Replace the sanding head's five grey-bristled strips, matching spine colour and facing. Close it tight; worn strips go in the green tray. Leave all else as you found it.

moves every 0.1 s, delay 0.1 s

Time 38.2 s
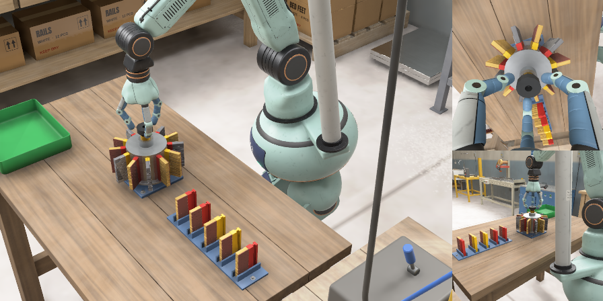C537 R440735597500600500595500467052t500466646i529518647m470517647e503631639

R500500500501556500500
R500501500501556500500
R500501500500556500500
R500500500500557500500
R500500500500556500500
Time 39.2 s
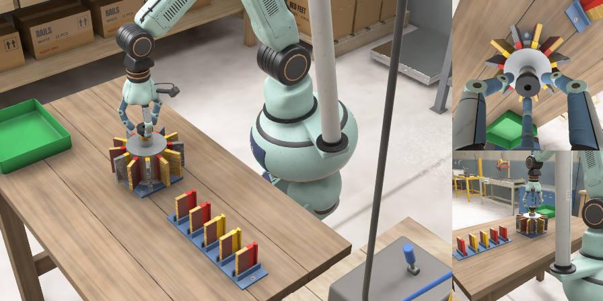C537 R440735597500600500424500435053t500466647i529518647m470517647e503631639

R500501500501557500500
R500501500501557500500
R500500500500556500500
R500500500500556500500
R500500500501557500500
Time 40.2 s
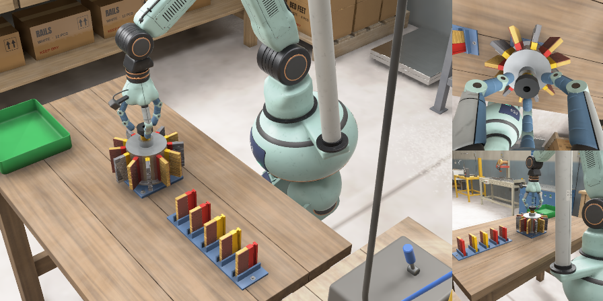C537 R440735597500600500484500599053t500466647i529518647m470517647e502631639

R500501500500554500500
R500501500500553500500
R500500500501542500500
R500500500501530500500
R500500500500516500500
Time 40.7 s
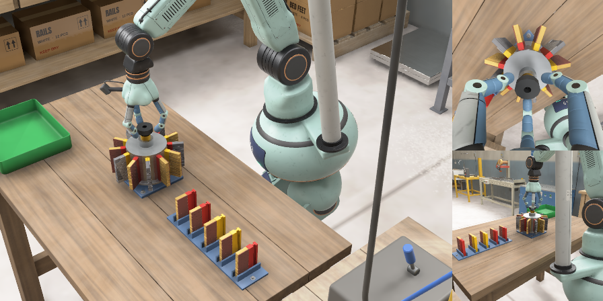C537 R440735597500600500563500578053t500466647i529518647m470517647e502631639

hold
hold
Rt500505500i496497500m503499500
R500500500500498500500t500507500i495496500m506497500
Rt500506498i493495498m507496498
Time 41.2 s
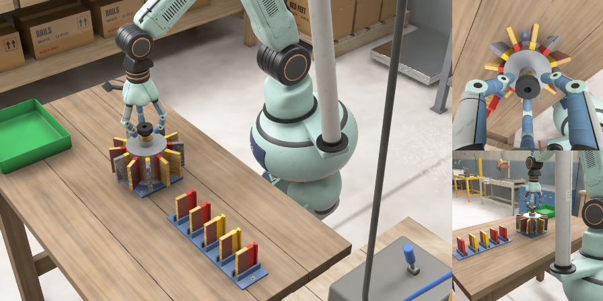C537 R440735597500600500566500575046t500470647i527516647m472516647e502631639

R500500500500497500500t500505500i496497500m504498500
R500500500500489501500t500505500i495498500m500501500
R500500500500479501500t500503500i496498499m505498499
R500500500500465500500t500508497i489493495m513493495
R500500500500453500500t500510495i486491493m517491493
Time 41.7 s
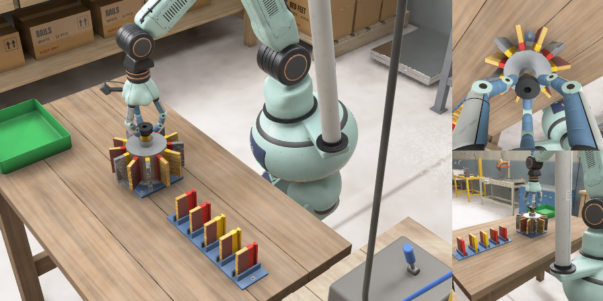C537 R440735597500600500539500592039t500473647i523514647m474514647e502631639

R500500500500446500500t500511495i486491493
R500499500500443500500t500513494i485490492m518491492
R500499500499444500500t500514494i483490491m520490491
R500499501499444500500t500515494i482490491
R500499501500444500500m520490491
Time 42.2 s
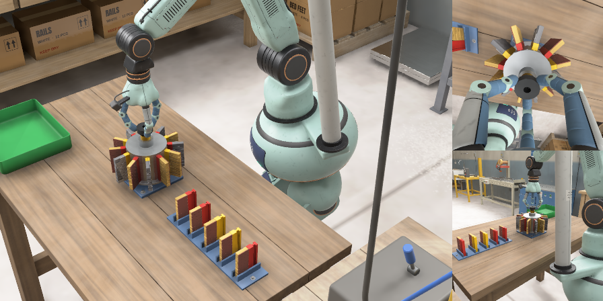C537 R440736597500600500441500580037t500473646i523512646m476513646e502631639

R500499501500444500500
R500499501500443500500
R499499501499443500500
R499499501499443500500
R499499501500444500500
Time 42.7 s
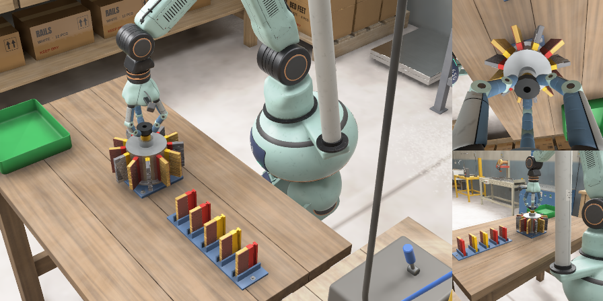C537 R440735597500600500401500489037t500473646i523512646m476513646e502631639

R499499501500443500500
R499499501500443500500
R499499501499444500500
R499498501499443500500i480491491m517489492
R499498501500443500500
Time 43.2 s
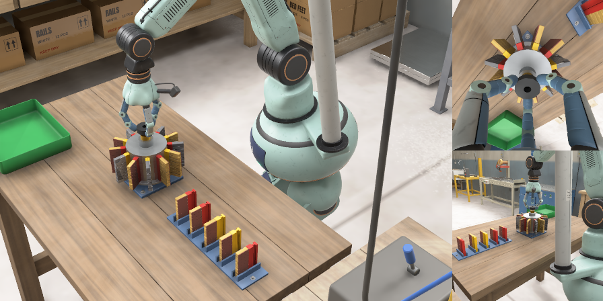C537 R440735597500600500461500408037t500473646i524512646m477514646e502631639

R498498500500443501500
R498498500499443500500
R498498500499443500500
R498498500500443500500
R499497500500443501500
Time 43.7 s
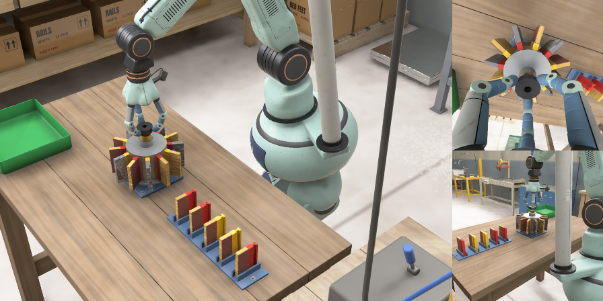C537 R440735597500600500561500421037t500474646i523513646m477514646e502631639

R499497500499444501500
R499497500499445500500
R499497499500445500500i480490490m518488491
R499497499500449500500
R499497500499460500500
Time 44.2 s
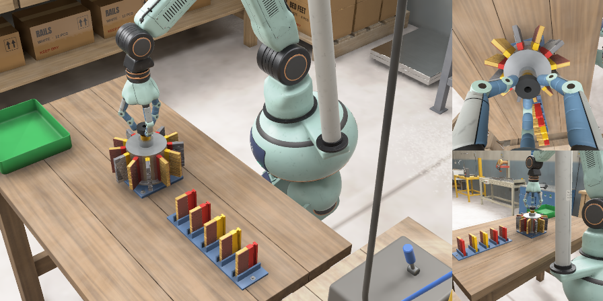C537 R440735597500600500599500510037t500474646i523513646m476514646e502631639

R499497500499473500500
R500497500500486501500
hold
hold
R500500500500500500500
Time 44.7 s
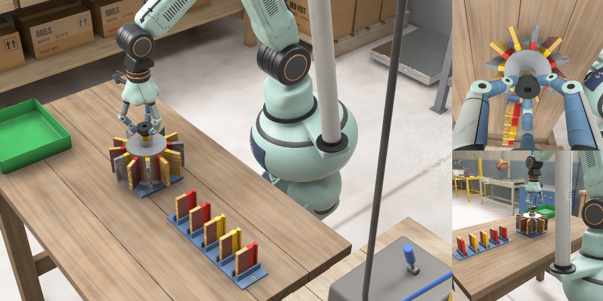C537 R440735597499600500594500535037t500474646i523513646m476514646e503631639

hold
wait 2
R500498500500501500500t500512495i484491492m517490492
R500497500500502500500t500505498i493496497m507496497
R500497500500502500500t500499500i500501500m499500500
R500497500500503500500t500497500i502502500m498501500
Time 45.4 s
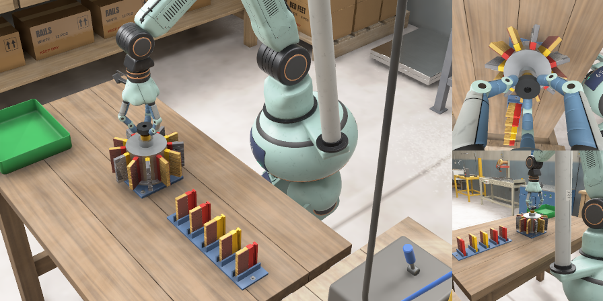C537 R440735597500600500594500533039t500473646i524514646m475515646e503631639

R500497500500511500500t500496500i504502500m496502500
R500499500500521500500t500493500i506503500m495503500
R500501500500534500500t500495500m496502500
R500501500501547499500m498501500
R500501500501553499500
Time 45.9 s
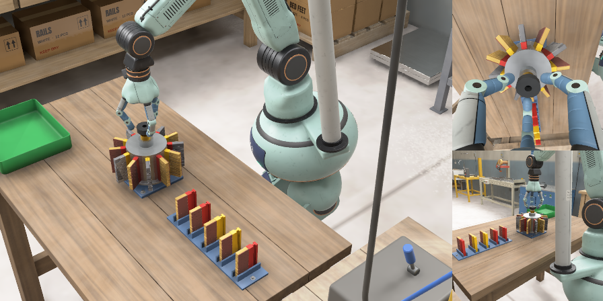C537 R440734597500600500599500483053t500466646i530517646m470517647e503631640

R500501500500555500500
R500501500500555500500
R500500500501556500500
R500500500501556500500
R500501500500556500500
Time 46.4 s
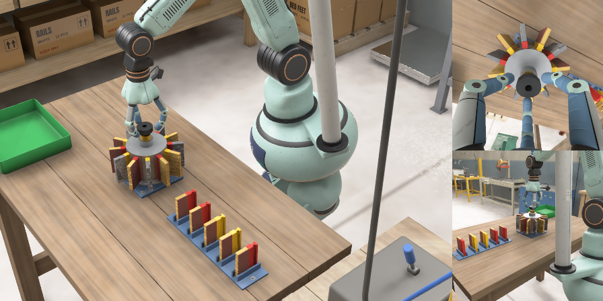C537 R440735597500600500535500406053t500466646i530517646m470517647e503631639

R500501500500556500500
R500500500500556500500
R500500500500554500500
R500501500500550500500
R500501500501540499500
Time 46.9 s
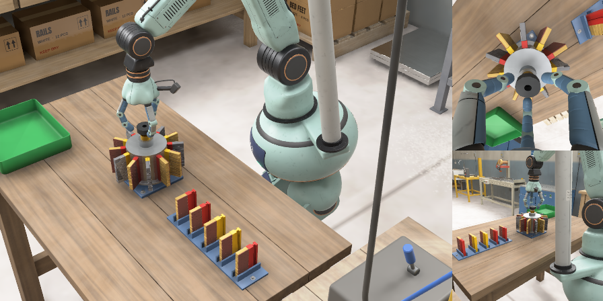C537 R440735597499600500439499421053t500466646i530517646m470517647e503631640

R500500500500526499500
R500500500500513500500
hold
hold
hold
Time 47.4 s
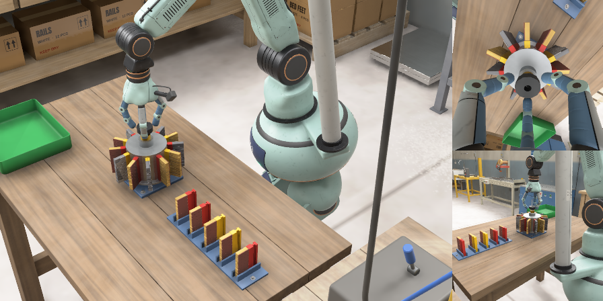C537 R440735597500600500422500438053t500466646i530517646m470517647e502631639

Rt500511500i490494500m510494500
R500500500500498500500
Rt500505500i496497500m504498500
R500500500500497500500t500503498i495497497m504498497
R499500500500489500500t500509496i488492494m512494494
R499500500500479500500t500515493i481488490m518490490
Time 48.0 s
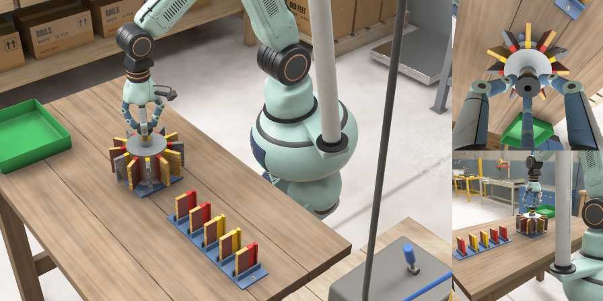C537 R440735597500600500425500434039t500472646i524515646m477513646e502631639

R500499500499465500500m517491492
R500499500499453500500t500514494m516491493
R500499500500447500500
R500499500500445501500
R500499500499444500500
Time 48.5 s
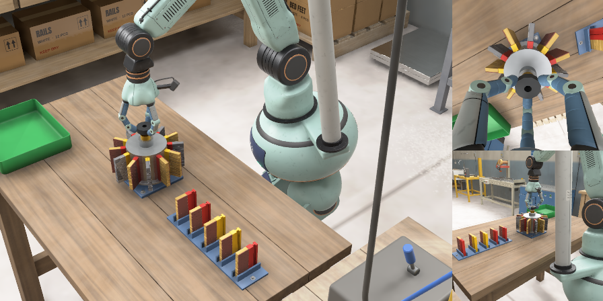C537 R440735597500600500493500400037t500474645i523514646m478513645e502631639

R500498500499444500500
R499498500500443500500
R500498501500443500500i484487491
R500498501500443500500
R499497501499444500500
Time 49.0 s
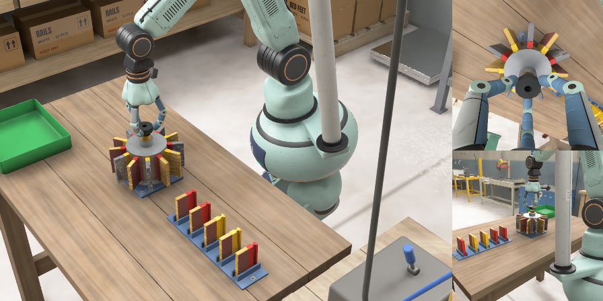C537 R440735597500600500583500445037t500474645i523514646m477513646e503631639

R500497500499446500500
R500499501500449500500
R500500501500461500500
R499500500500474500500
R499500501500487500500
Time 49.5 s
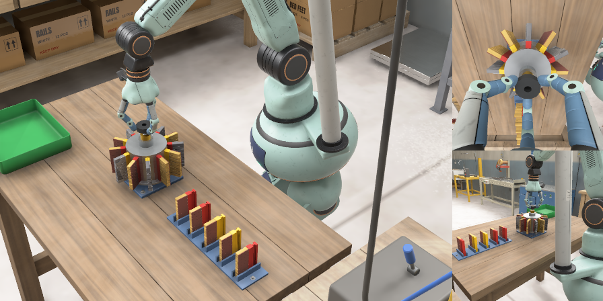C537 R440734597500600500596500528037t500474645i523514645m477513646e503631639

hold
hold
R500490500
R499481500
R499479495
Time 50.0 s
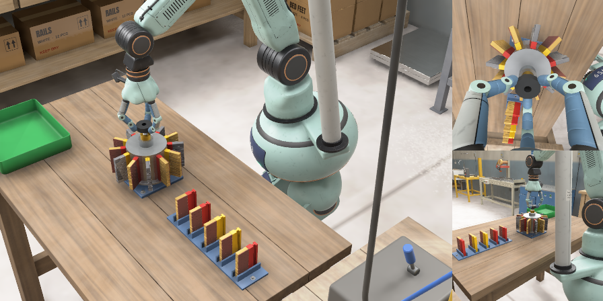C537 R440731597500600500594500535037t500473645i523514645m478513646e504630640

R499485488
R498499477500500500500
R496515467
R495527458
R494533452
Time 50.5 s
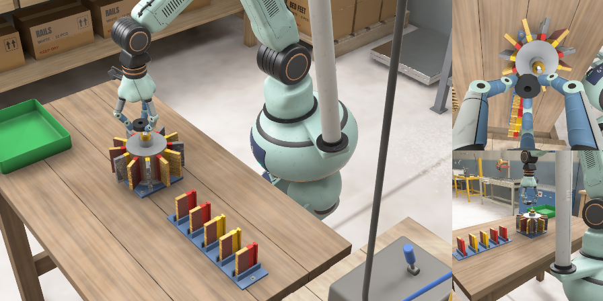C537 R439731586500600500594500535037t500473645i523513645m478513646e498634633

R494535449
R494535449i484487492
R495535450
R495536452
R496538460
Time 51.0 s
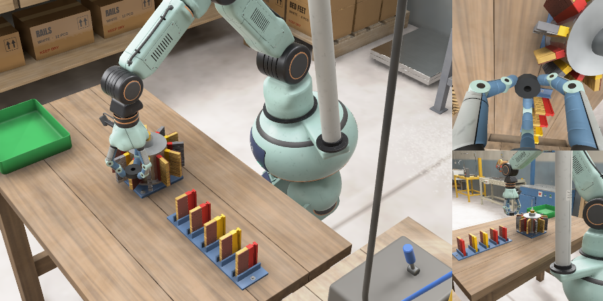C537 R436749558500600501594499535037t500473645i524513646m478513645e486649613

R497539470
R497538481m514490493
R499537490
R499530496
R500522499
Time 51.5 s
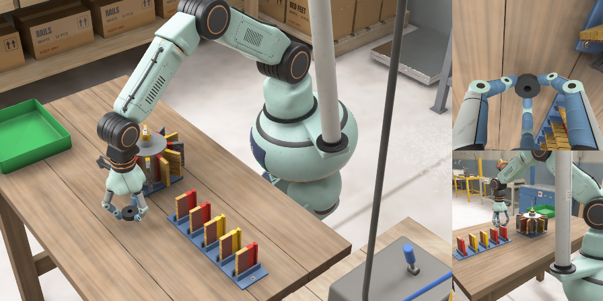C537 R434770546500600500594500535037t500473646i524513646m478512645e480662602

R500512500
hold
hold
R500500500
hold
hold
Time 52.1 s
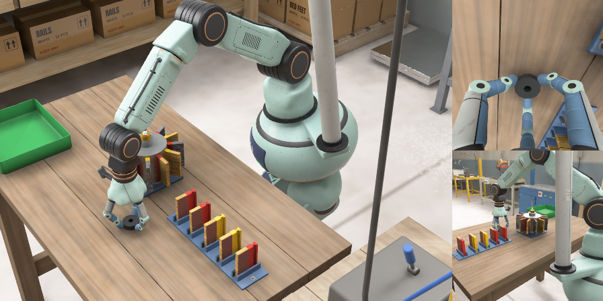C537 R434773546500600500594500535037t500473645i524513646m478512645e480663602

hold
R500501500t500512495i486490493m512491494
Rt500505498i494496498m505496498
R500500501t500499500i501500500m499500500
R500498500t500497500i502501500m498502500
R500489500t500496500i504502500m496502500
R500477500m497502500
R500465503t500499500m497502500
R501458507t500499500i502502500m497502500
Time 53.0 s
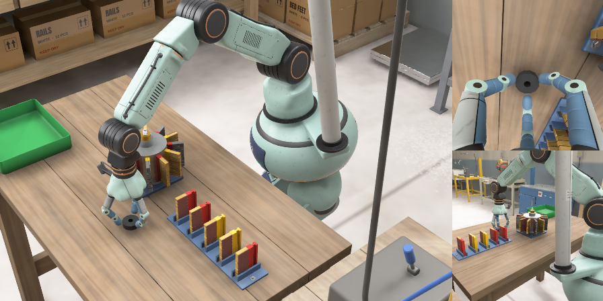C537 R434767546500600500594500535046t500468646i528515646m474514646e482659605

R502454517500501500500t500498501m497502501
R503456529501502500500i501502501
R504460542501502500500
R505465552500503499500m499501500
R506468558500504499500
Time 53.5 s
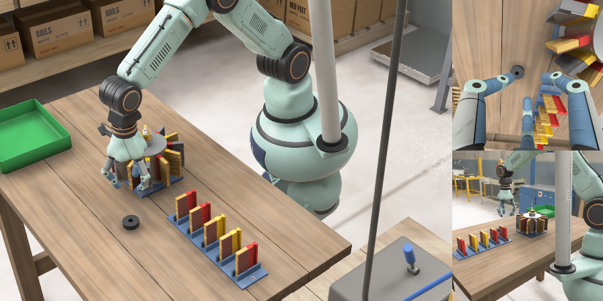C537 R436744561499600500595501533052t500466647i530517647m471516647e491642621

R507470560501504499500
R507475556501503500500
R506481553501503500500
R504499542
R503516530501501499500
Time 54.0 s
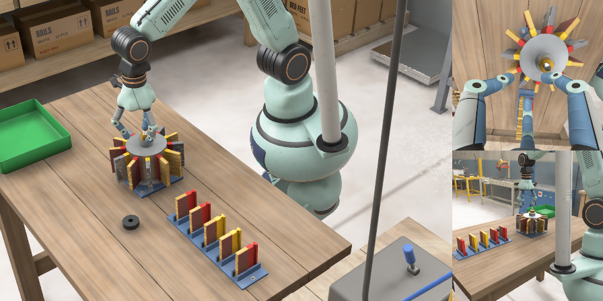C537 R439731591499600499596501527052t500466647i530517647m470517646e502631638

R501524516501501499500
R500522507
R500514503
hold
hold
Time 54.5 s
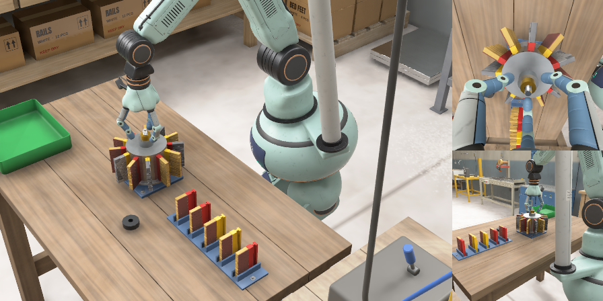C537 R440741597500600500597500526052t500466647i530517647m470517646e500632638

hold
R500499499t500512500i489494500m510494500
hold
R501499500t500512500i489493500m510494500
Rt500511500i490494500m511494500
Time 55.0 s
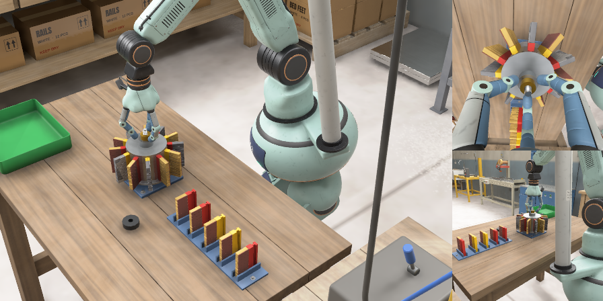C537 R440740597500600500597500526033t500476647i521513647m478512647e500632638

Rt500503499i496497498m503498499
Rt500506497i492495496m508496496
Rt500510494i487493492m513493492
Rt500509496i490494494m511494494
Ri490494495m510494495
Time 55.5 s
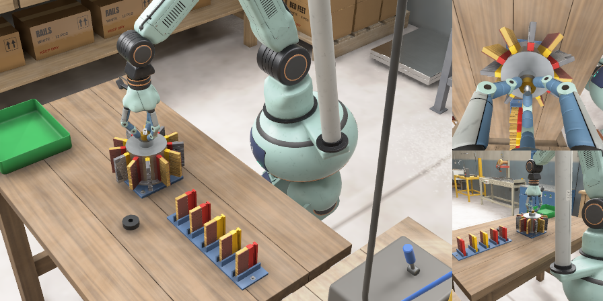C537 R440740597500600500597500526022t500481646i516509646m482510646e500632638

hold
R500498500
R500490500
R500481500
R500472500
